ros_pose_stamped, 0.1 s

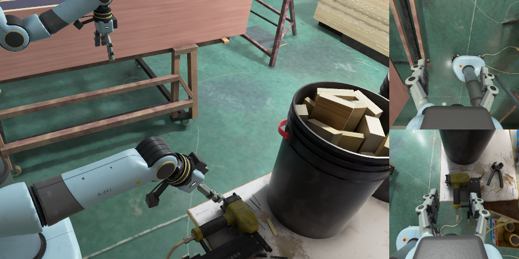R 507 -515 1003, 66 3 -75, 4 -100 -1, 69. L 501 241 965, 0 0 -100, 0 -100 0, 104. Camera 162 -917 1645, 43 62 -66, 86 -49 10
right_pose: {position: {x: 0.5067, y: -0.5152, z: 1.0030}, orientation: {x: -0.934, y: -0.017, z: -0.356, w: 0.012}}
right_gripper: {position: 0.0685}
left_pose: {position: {x: 0.5012, y: 0.2411, z: 0.9647}, orientation: {x: -1.000, y: -0.001, z: 0.000, w: 0.000}}
left_gripper: {position: 0.1040}

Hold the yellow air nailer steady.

right_pose: {position: {x: 0.5154, y: -0.5228, z: 1.0015}, orientation: {x: -0.928, y: -0.018, z: -0.372, w: 0.006}}
left_pose: {position: {x: 0.5010, y: 0.2413, z: 0.9647}, orientation: {x: -1.000, y: -0.001, z: 0.000, w: 0.000}}
